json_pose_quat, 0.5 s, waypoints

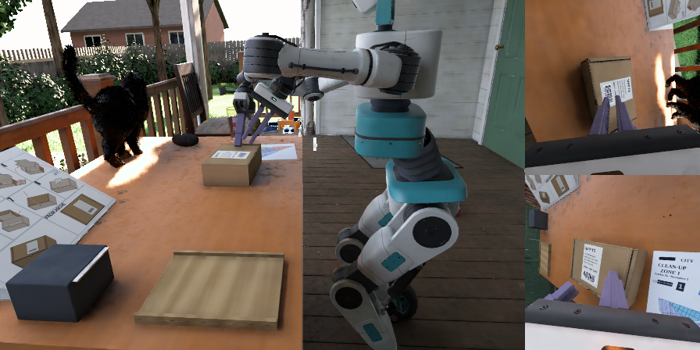R 533 -2 85, -1 60 -80, 12 -79 -60, 0. L 466 81 128, 57 9 -82, 81 8 57, 14. Base. Camera 127 1146 413, 25 -90 -35, -97 -25 -5
{"right": {"position": [0.533, -0.002, 0.085], "rotation": [0.317, -0.947, -0.056, -0.014], "gripper": 0.000}, "left": {"position": [0.466, 0.081, 0.128], "rotation": [0.192, 0.638, 0.709, 0.233], "gripper": 0.014}, "base": [0.000, 0.000, 0.000]}

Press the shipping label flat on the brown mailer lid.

{"right": {"position": [0.534, -0.002, 0.074], "rotation": [0.310, -0.949, -0.054, -0.011]}, "left": {"position": [0.550, 0.105, 0.110], "rotation": [0.218, 0.751, 0.597, 0.179], "gripper": 0.000}}
